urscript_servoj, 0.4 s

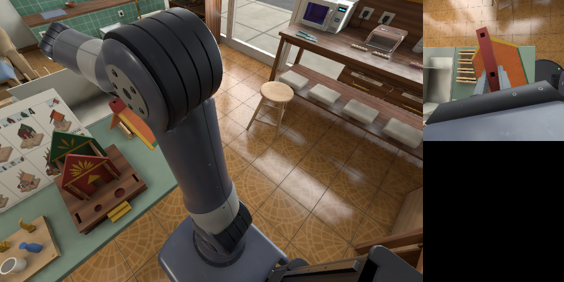R joints -6 20 78 -32 78 85, 515 -71 310, 15 -51 -85, -96 -28 0, 22. Torso joints 466. Base. Camera -6 101 684, 43 -43 -79, -70 -71 0
servoj([-0.0999, 0.3436, 1.3583, -0.5614, 1.3627, 1.4830])
rq_move(204)
set_torso([0.466])
set_base([0.000, 0.000, 0.0000])

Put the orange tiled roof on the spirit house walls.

servoj([-0.2190, 0.2754, 1.2419, -0.5259, 1.4382, 1.2420])
rq_move(255)
